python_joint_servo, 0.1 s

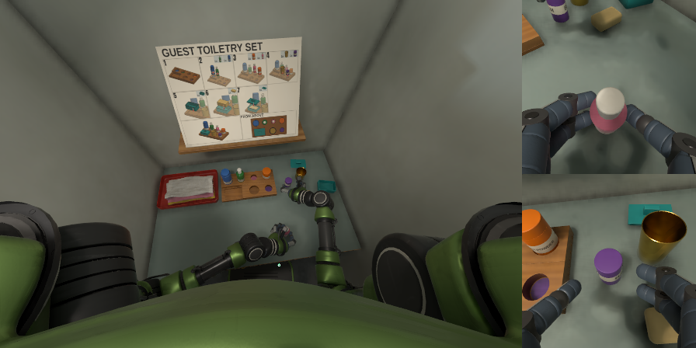R joints 7 -16 102 57 -67 43, 503 -159 881, 71 11 -69, 14 -99 0, 57, tips 0 -38 146, 12 36 147, -12 36 146. L joints -62 -25 110 35 -36 80, 268 -115 883, 58 -41 -71, -58 -81 -1, 27, tips 0 23 145, 12 -21 146, -12 -23 146. Torso joints 722. Base. Head 0 60. Camera 98 0 1711, 50 0 -87, 0 -100 0
right.servo_j([0.119, -0.274, 1.788, 0.989, -1.164, 0.749])
right.gripper.move(0.057)
right.move_thumb(0.000, -0.038, 0.146)
right.move_index(0.012, 0.036, 0.147)
right.move_middle(-0.012, 0.036, 0.146)
left.servo_j([-1.083, -0.440, 1.926, 0.603, -0.623, 1.399])
left.gripper.move(0.027)
left.move_thumb(0.000, 0.023, 0.145)
left.move_index(0.012, -0.021, 0.146)
left.move_middle(-0.012, -0.023, 0.146)
torso.move(0.722)
base.move(0.000, 0.000, 0.000)
head.move(0.002, 1.051)

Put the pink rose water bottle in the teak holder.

right.move_index(0.012, 0.037, 0.147)
right.move_middle(-0.012, 0.036, 0.147)
left.servo_j([-1.018, -0.454, 1.964, 0.480, -0.606, 1.552])
left.gripper.move(0.013)
left.move_thumb(0.000, 0.013, 0.142)
left.move_index(0.012, -0.014, 0.144)
left.move_middle(-0.012, -0.014, 0.144)
head.move(0.004, 1.051)
